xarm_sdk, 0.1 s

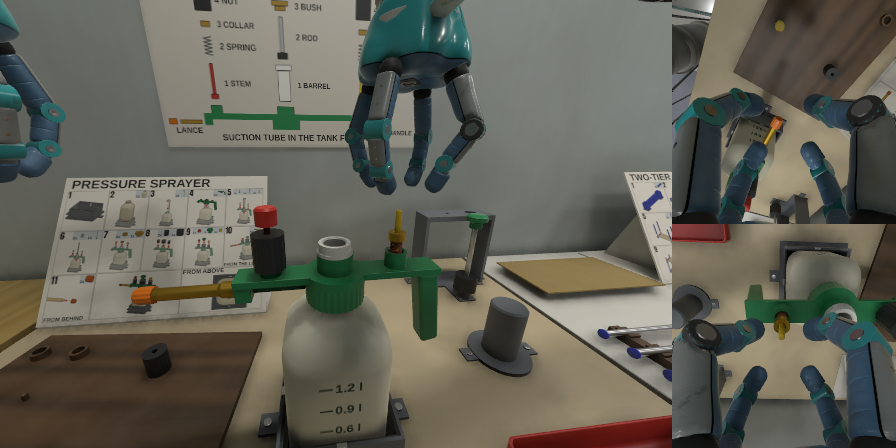R 338 -176 299, -1 1 -100, 87 50 0, 43, tips 0 -28 123, 28 0 123, 0 28 123, -29 0 123. L 399 123 314, 0 0 -100, 56 83 0, 44, tips 0 29 123, 28 0 123, 0 -28 123, -28 0 123. Base. Head -23 17. Camera 163 -37 321, 88 -38 -30, -39 -92 0
right.set_servo_cartesian([337.9, -175.7, 298.8, -179.9, -0.4, 120.0])
right.set_gripper_position(291)
right.move_thumb(0.0, -28.3, 122.8)
right.move_index(28.0, 0.0, 123.3)
right.move_middle(0.0, 28.4, 122.9)
right.move_ring(-28.6, 0.0, 122.6)
left.set_servo_cartesian([398.8, 122.8, 313.8, -179.8, -0.1, 145.7])
left.set_gripper_position(294)
left.move_thumb(0.0, 28.6, 123.0)
left.move_index(28.4, 0.0, 123.4)
left.move_middle(0.0, -28.4, 122.9)
left.move_ring(-28.4, 0.0, 123.0)
base.move(0.0, 0.0, 0.0)
head.move(-23.2, 17.2)

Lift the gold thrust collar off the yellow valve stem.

right.set_servo_cartesian([338.6, -176.3, 275.5, -179.8, -0.4, 120.0])
right.set_gripper_position(233)
right.move_thumb(0.0, -23.5, 123.4)
right.move_index(23.4, 0.0, 123.3)
right.move_middle(0.0, 24.5, 123.9)
right.move_ring(-24.7, 0.0, 123.6)
left.set_servo_cartesian([398.7, 122.4, 313.8, -179.8, -0.1, 145.7])
left.set_gripper_position(295)
left.move_thumb(0.0, 28.1, 123.0)
left.move_index(28.3, 0.0, 123.3)
left.move_middle(0.0, -29.1, 122.8)
left.move_ring(-28.5, 0.0, 123.0)
head.move(-23.0, 17.2)
